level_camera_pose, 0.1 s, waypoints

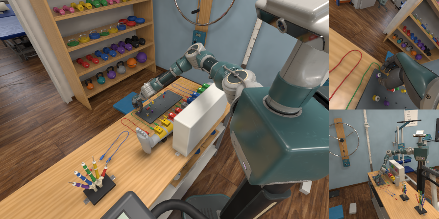R -181 761 824, 0 100 0, -76 0 65, 22, tips 15 28 124, 22 65 125, 3 65 125, -13 66 122, -27 68 109. Base. Camera 1577, 0 68 73, 100 1 0
R455690456500600500424500565022t500500500i500500500m500500500r500500500l500500500 B500500500

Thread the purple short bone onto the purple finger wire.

R455691456500600500424500565022m500499500
